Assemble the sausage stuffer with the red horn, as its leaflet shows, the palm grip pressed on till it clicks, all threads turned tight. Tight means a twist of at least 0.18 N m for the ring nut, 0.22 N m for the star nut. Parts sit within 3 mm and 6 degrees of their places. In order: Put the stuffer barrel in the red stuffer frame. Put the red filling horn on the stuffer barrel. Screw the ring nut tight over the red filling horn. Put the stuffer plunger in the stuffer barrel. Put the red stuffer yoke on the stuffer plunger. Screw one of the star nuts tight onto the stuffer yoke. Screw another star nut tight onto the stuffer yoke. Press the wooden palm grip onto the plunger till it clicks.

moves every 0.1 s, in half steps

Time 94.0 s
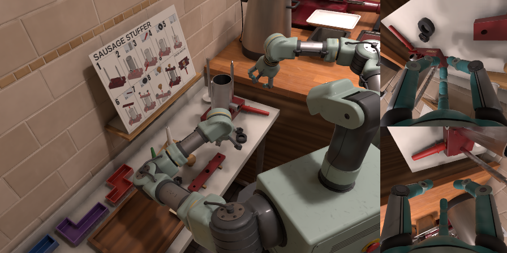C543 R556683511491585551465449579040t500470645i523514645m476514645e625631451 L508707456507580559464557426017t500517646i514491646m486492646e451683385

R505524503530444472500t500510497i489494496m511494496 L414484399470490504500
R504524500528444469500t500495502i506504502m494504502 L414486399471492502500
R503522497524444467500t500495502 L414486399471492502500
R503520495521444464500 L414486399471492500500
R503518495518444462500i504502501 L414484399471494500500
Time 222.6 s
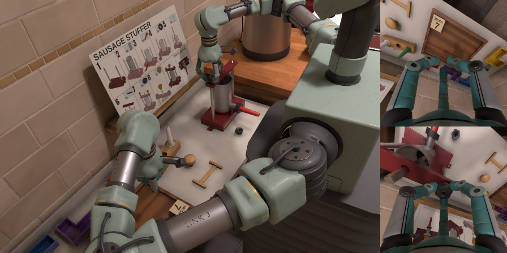C543 R503667498500600500431500428027t500479646i519510646m482511646e571605517 L455668375493599513534515407017t500517646i514491646m486492646e456623298

R503494499499646502500
R503494499499646502500
R503494499500646500500
R503494499500646500500
R503494499500646500500
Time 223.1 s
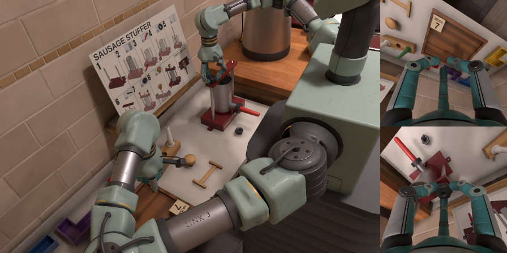C543 R503667498500600500404500527027t500479646i520510646m482511646e571597516 L455668375493599513534515407017t500517646i514491646m486492646e456623298

R503494499499646502500
R503494499499646502500
R503494499499646502500
R503494499500646500500i474488484m523485484
R503494499500648500500
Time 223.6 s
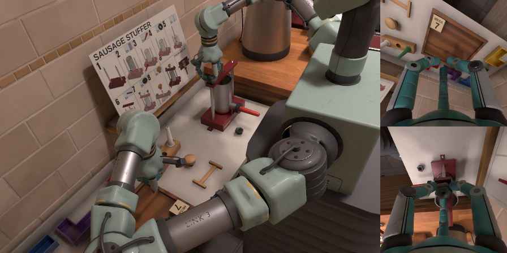C543 R503667498500600500478500598027t500478646i519510646m482511646e570589513 L455668375493599513534515407017t500517646i514491646m486492646e456623298

R503494499500636500500
R503494499499616502500
R504494498499582502500
R504494498500546500500t500512494i481492490m517489490
R504494498500518500500t500512495i482493491m516489491
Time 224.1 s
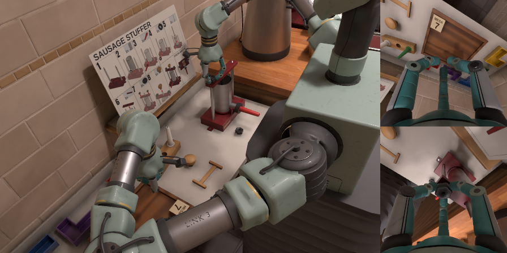C543 R503667498500600500544500590027t500478646i519510646m481510646e568582510 L455668375493599513534515407017t500517646i514491646m486492646e456623298

Rt500513494i480492490m518489490
Rt500512495i482493491m517490491
hold
R504494498500496500500t500506498i490496496m509495496
R504494498500490500500t500500499i499500500m500499500
R504494498500480500500t500499500i501501500m499501500
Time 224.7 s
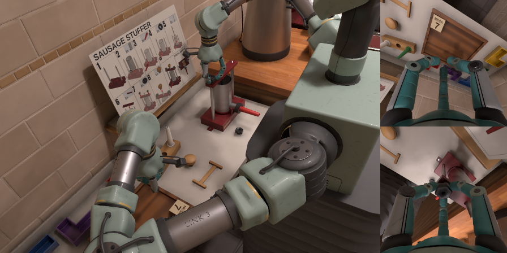C543 R503667498500600500543500590029t500477646i520511646m481511646e568582510 L455668375493599513534515407017t500517646i514491646m486492646e456623298

R504496498500470500500t500498500i502501500m498501500
R503498499500448500500t500497500i503501499m497502499
R503498499500420500500t500495500i504502500m496503500
R503498499500392500500i504502500m496503500
R503498499502374501500
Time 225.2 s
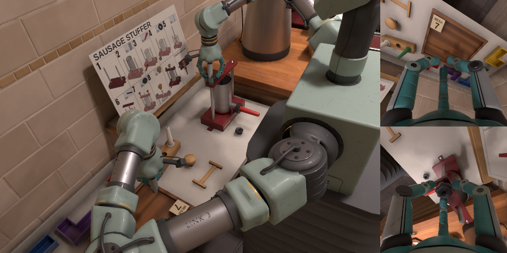C543 R503667497500600500509500600038t500472646i524513646m477513646e569586512 L455668375493599513534515407017t500517646i514491646m486492646e456623298

R503500499502362501500
R503498499502358501500i501501500
R503498499501356498500m499501500
R501498498501356498500
R501498498500356500500
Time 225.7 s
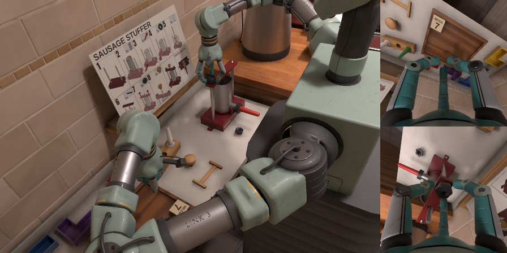C543 R503667498500600500420500560043t500471646i526515646m474515646e571594515 L455668375493599513534515407017t500517646i514491646m486492646e456623298

R503498499500354500500
R503498499500354500500
R503498499502354501500
R503498499502356501500
R503498499502356501500
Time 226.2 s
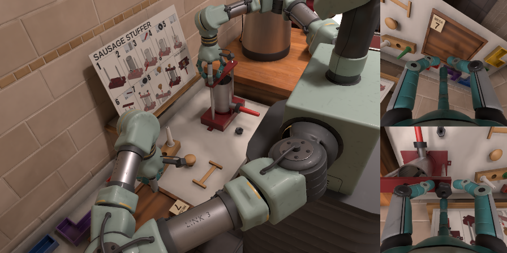C543 R503667498499600500414499449044t500471646i526515646m474515646e571603517 L455668375493599513534515407017t500517646i514491646m486492646e456623298

R503498499501356498500
R501498498501356498500
R501498498500356500500
R502498497500354500500
R504496498502354501500
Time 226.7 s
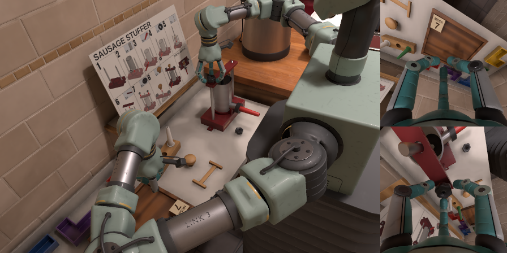C543 R503667498500600500504500400044t500471646i526515646m474515646e571611517 L455668375493599513534515407017t500517646i514491646m486492646e456623298

R503496499502354501500
R503498499502356501500
R503498499500356500500
R501498498500356500500
R501498498500356500500
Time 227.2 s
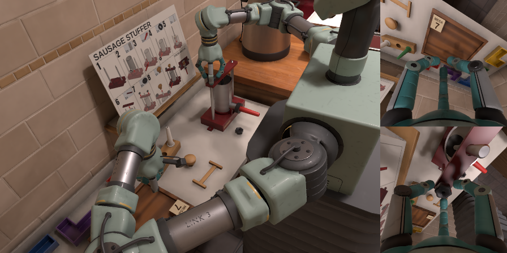C543 R503667498500600500590500455044t500471646i526515646m474515646e570618517 L455668375493599513534515407017t500517646i514491646m486492646e456623298

R501498498502366501500
R503498499502386501500
R504498498502418501500e492532494
R504498498500454500500
hold
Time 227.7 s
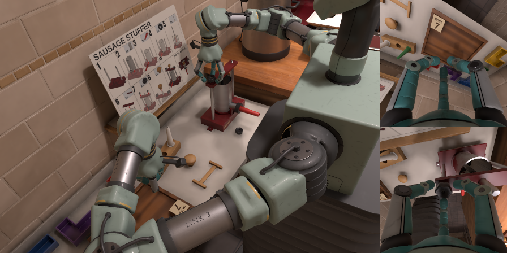C543 R503667498499600500596501528044t500471646i526515646m474515646e569625517 L455668375493599513534515407017t500517646i514491646m486492646e456623298

hold
hold
hold
R503496499t500507500i493496500m506496500
Rt500511500i490494500m509494500
R502496501t500511500i490494500m510494500
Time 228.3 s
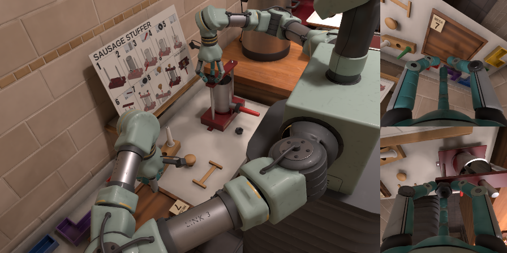C543 R503667498499600500595501532031t500477647i521512647m480512646e569625517 L455668375493599513534515407017t500517646i514491646m486492646e456623298

Rt500500499i499499499m501500499
R503498499t500507496i490494494m509495495
Rt500515492i481488488m518489489
R503498499500510500500t500513494i483490490m516491491
R503496499500526500500i484491491
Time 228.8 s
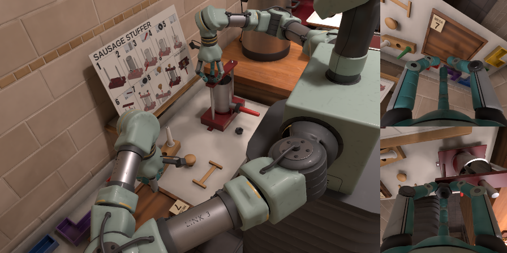C543 R503667498500600500596500529028t500478645i519510645m481511645e569625517 L455668375493599513534515407017t500517646i514491646m486492646e456623298

R503496499500554500500i484492492
R503496499500582500500
R503494499500608500500
R503496499500628500500
R503496499500640500500
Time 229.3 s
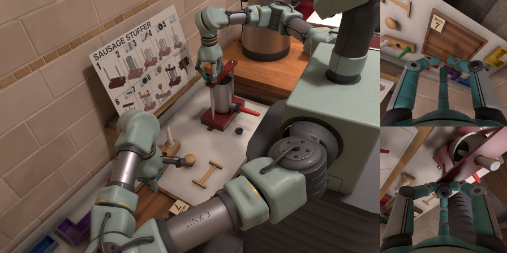C543 R503667498500600500592500461028t500478645i519511645m481511645e570620517 L455668375493599513534515407017t500517646i514491646m486492646e456623298

R503496499500644500500
R503496499500646500500t500513494i483491491m516490491
R503496499500646500500t500515493i480490489m518488490
R503496499500646500500t500517492i478488487m520487488
R501496498500646500500t500518491i477487486m522486487
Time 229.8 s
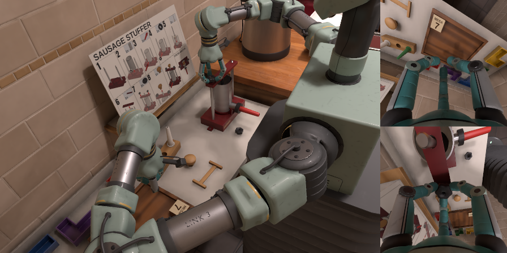C543 R503667498500600500509500400027t500479645i519511645m481511645e571611518 L455668375493599513534515407017t500517646i514491646m486492646e456623298

R501496498499646502500
R501494498499646502500
R503494499499646502500
R503496499500646500500
R503496499500646500500
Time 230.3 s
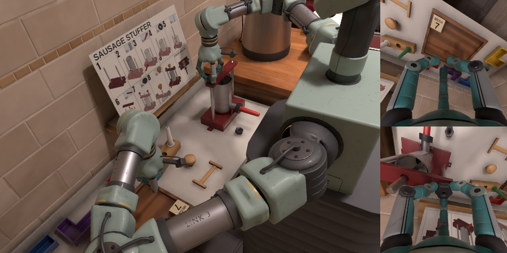C543 R503667498499600500423500436027t500479645i519510645m482511645e571603517 L455668375493599513534515407017t500517646i514491646m486492646e456623298

R503496499500646500500
R503496499499646502500
R503496499499646502500
R503496499499646502500i476489486m520485487
R503496499500646500500
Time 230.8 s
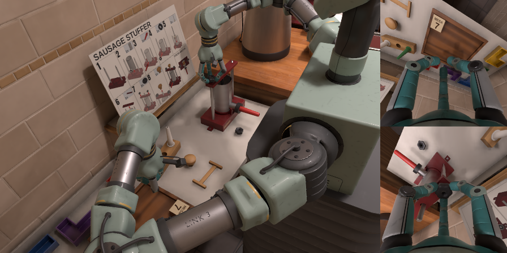C543 R503667498499600500412499547027t500479645i519511645m481511645e571595515 L455668375493599513534515407017t500517646i514491646m486492646e456623298

R502494501500646500500
R502494501499646502500
R503496499499646502500
R503496499499646502500
R504496501500636500500
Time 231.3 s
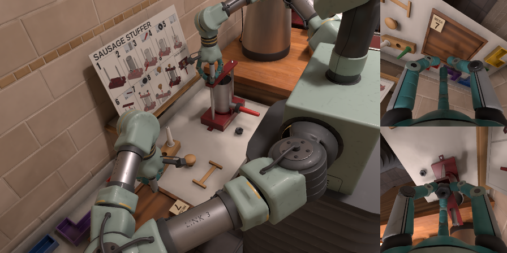C543 R503667498500600500500500600027t500479645i519511645m481510645e569587512 L455668375493599513534515407017t500517646i514491646m486492646e456623298

R504494501500616500500
R504494501500582500500
R504494501500546500500
hold
Rt500516493i480490489m519488489
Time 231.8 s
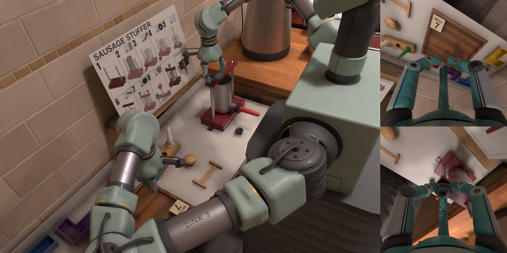C543 R503667498500600500545500589027t500479645i519511645m481510645e568582510 L454668375493599513534515407017t500517646i514491646m486492646e456623298

Rt500518491i477488486m521486487
hold
R504496498500496500500t500509496i488494494m511493494
R504496498500490500500t500501500i500501500m501500500
R504496498500478500500t500499500i501501500m499501500
R504496498500468500500t500498500i502501500m498501500
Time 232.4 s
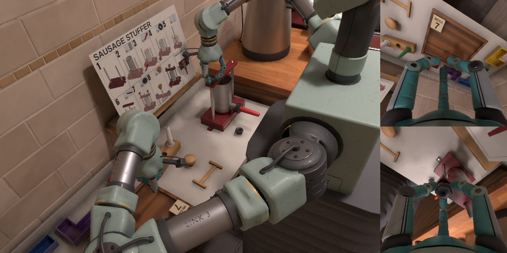C543 R503667498500600500539500592031t500476646i520512646m479511646e568582510 L455668375493599513534515407017t500517646i514491646m486492646e456623298

R503496499500446500500t500497500i503501500m497502500
R503498499500420500500t500497500
R503498499500392500500
R503498499500372500500t500498500i502501500m498501500
R503498499502362501500t500498500i503502500m498502500
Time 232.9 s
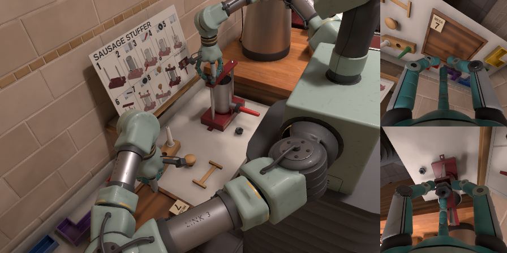C543 R503667498500600500471500596038t500473646i523513646m476513646e569588513 L455668375493599513534515407017t500517646i514491646m486492646e456623298

R503498499502358501500t500498501m498502501
R503498499500356500500i502501501
R503498499500356500500
R503498499500356500500t500499500
R503498499500356500500
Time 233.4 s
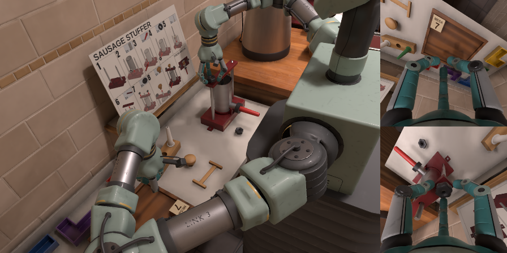C543 R503667498499600500402499521043t500471647i526515647m474515647e571596516 L455668375493599513534515407017t500517646i514491646m486492646e456623298

R503498499500354500500
R503498499500354500500
R503498499502354501500
R501498498502356501500
R501498498502356501500
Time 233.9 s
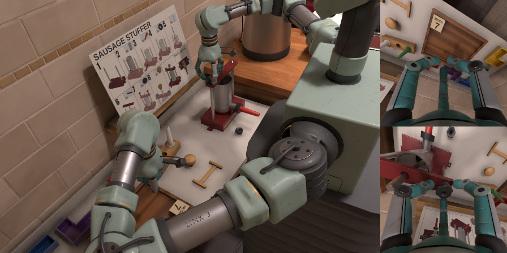C543 R503667498499600500427499432044t500470647i526515647m474515647e572605517 L455668375493599513534515407017t500517646i514491646m486492646e456623298

R502498497501356498500
R504498498501356498500
R504498498502356501500
R501496498502354501500
R503496499502354501500
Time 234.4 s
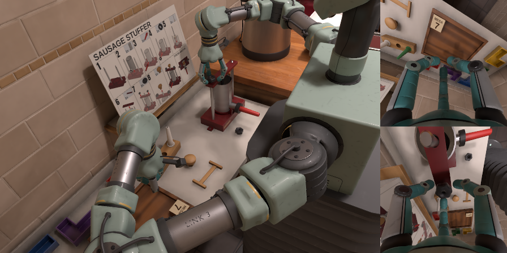C543 R503667498499600500535500406044t500470647i526515647m474515647e571612518 L455668375493599513534515407017t500517646i514491646m486492646e456623298

R501498498500354500500
R503498499500356500500
R501498498500356500500
R503498499502356501500
R503498499502366501500
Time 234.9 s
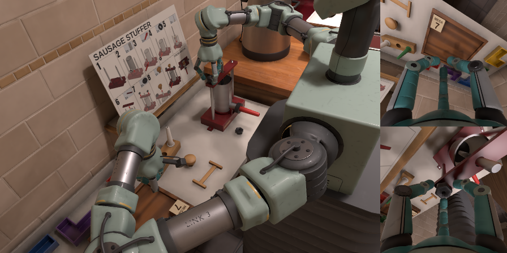C543 R503667498500600500597500476044t500470647i526515647m474515647e570620517 L455668375493599513534515407017t500517646i514491646m486492646e456623298

R503498499502386501500e486540493
R503498499500418500500
R503498499500454500500
hold
hold
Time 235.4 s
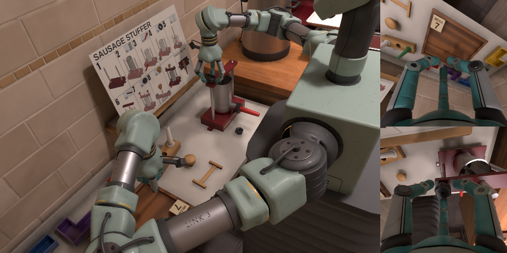C543 R503667498499600500595501532044t500470647i526515647m474515647e569625517 L455668375493599513534515407017t500517646i514491646m486492646e456623298

R502498497
hold
Rt500509500i492496500m507496500
R502498497t500512500i489494500m511494500
R502498497500510500500t500512500i489494500m511494500
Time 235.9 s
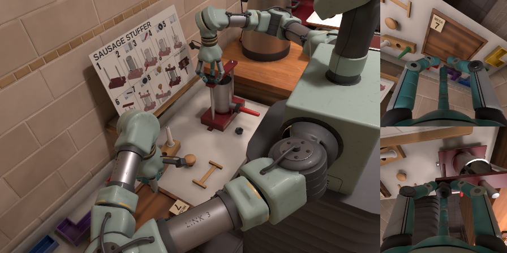C543 R503667498499600500595501532030t500477647i520512648m480512647e569625517 L455668375493599513534515407017t500517646i514491646m486492646e456623298

R502498497500526500500t500504498i494496497m506497497
R504498498500554500500t500511493i484491490m514491491
R504498498500582500500t500519489i474486482m522485484
R503496499500610500500t500514493i479490488m516489490
R502494497500630500500i481492490m515490491
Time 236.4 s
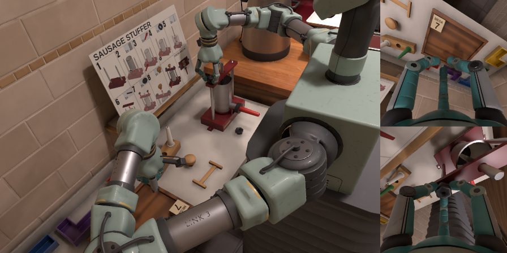C543 R503668498500600500598500480027t500478646i520510646m482511646e570621517 L455668375493599513534515407017t500517646i514491646m486492646e456623298

R502494497500642500500
R502494497500646500500t500514493i480491489m517489490
R502496497499648502500t500516492i477490487m519488488
R502496497499650502500t500519491i475488486m521486487
R502494497499650502500t500520490i474488484m522486485
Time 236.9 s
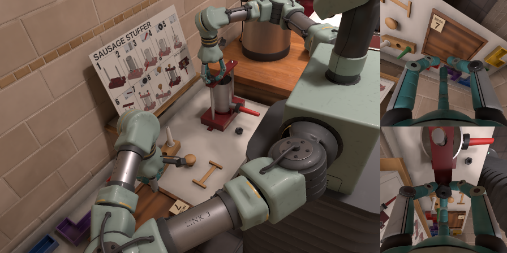C543 R503668498499600500528501404027t500478646i519510646m482510646e571613518 L455668375493599513534515407017t500517646i514491646m486492646e456623298

R502494497498650499500i474488485m522486486
R502494497498648499500
R502494497500648500500
R502494497500648500500
R502494497499650502500
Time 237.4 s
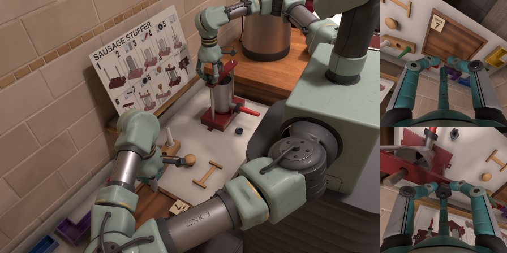C543 R503668498500600500428500431027t500478646i519510646m481510646e571605517 L455668375493599513534515407017t500517646i514491646m486492646e456623298

R501494498499650502500
R503494499499650502500
R503494499500650500500
R504494498500650500500
R502494497500650500500
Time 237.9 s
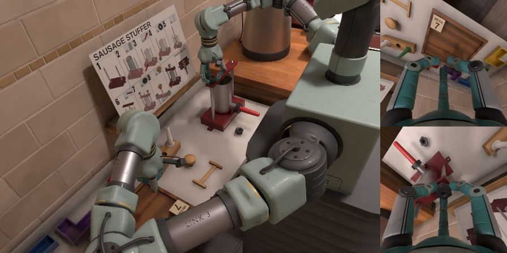C543 R503668498500600500403500523027t500479645i519510646m481511646e571597515 L455668375493599513534515407017t500517646i514491646m486492646e456623298

R502494497499648502500
R504494498499648502500t500513494i482491490m517489490
R504494498499648502500t500512495i482492491m516489491
R504494498500642500500t500513494i480492489m516487490
R502494497500626500500t500515493i475493487m517483489
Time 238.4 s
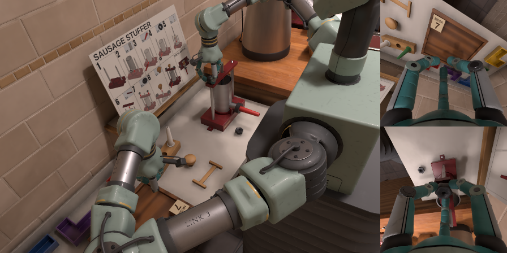C543 R503668498500600500484500599028t500479645i522507646m484515645e570588513 L455668375493599513534515407017t500517646i514491646m486492646e456623298

R502494497500604500500t500517492i471494485m518479487
R501494498499578502500t500518491i469495484m517477486
R501494498499556502500m515475486
R501494498500536500500i468496484m513473486
R501494498500522500500
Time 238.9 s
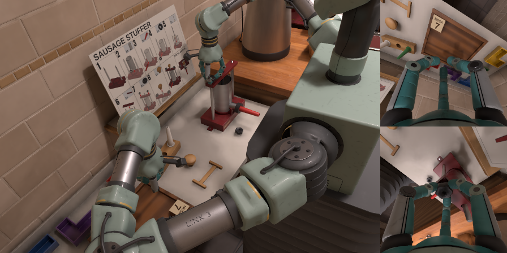C543 R503668497500600500531500595027t500479645i522506646m487517645e568583511 L455668375493599513534515407017t500517646i514491646m486492646e456623298

Rt501518491i468498484m512472486
Rt501518491i468499484m512471486
Rt501518491m511470485
Rt501519491i467500484m511469485
hold
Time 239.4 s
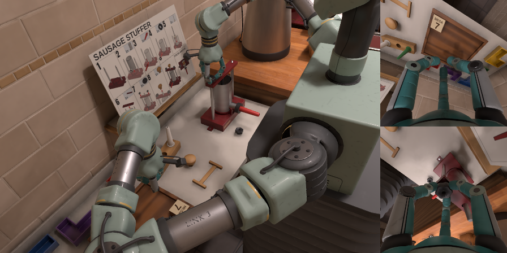C543 R503668498500600500533500594027t500478646i520509646m486516645e568583511 L455668375493599513534515407017t500517646i514491646m486492646e456623298

R501494498500502500500t501510496i484497493m509485493
R502492497500498500500t500501500i502497500m501501500
R502492497500496500500t500499500i503498500m499501500
Rt500498500i503499500m497501500
R501486498502496501500t500497499i503500499m497501499
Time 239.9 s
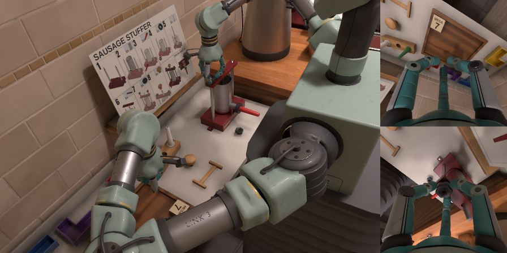C543 R503667497499600500531501595033t500476646i523509646m484518646e569583511 L455668375493599513534515407017t500517646i514491646m486492646e456623298

R501474498t500495500i504503500m493501500
R503460499500492500500i503505500m491500500
R504452498501484498500m492497501
R503452499501480498500t500498500i500503500
R503462499500482500500i500502500
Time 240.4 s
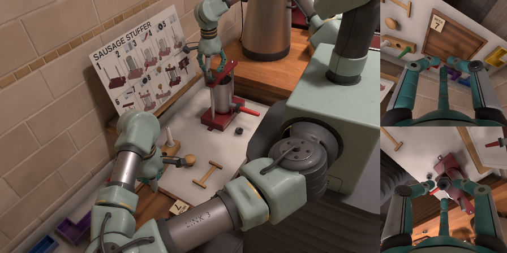C543 R503659497500600500522500597043t500471646i526514646m475516646e570580510 L455668375493599513534515407017t500517646i514491646m486492646e456623298

R503472499500488500500
R503484499m499499500
R503490499500496500500
hold
hold
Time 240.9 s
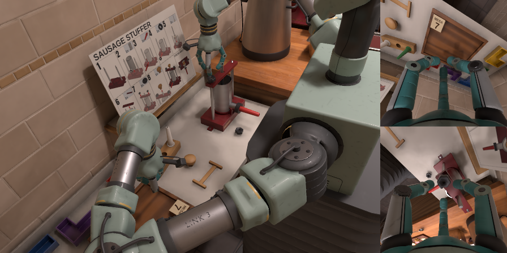C543 R503656497499600500518500598044t500470646i526514646m474515646e571578509 L455668375493599513534515407017t500517646i514491646m486492646e456623298

hold
R510498492500488500500t500497500i502502500m498501500
R517500485500476500500
R527504475499458502500
R533506469499444502500
R535508466498434503500
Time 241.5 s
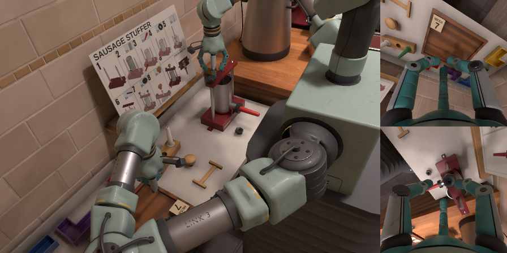C543 R506657494499600500497500600049t500467646i528516646m472516646e574580511 L455668375493599513534515407017t500517646i514491646m486492646e456623298

R534508467498430503500
R531508468498430503500
R530510470499432502500
R527510470499432502500
R523512472501432503500
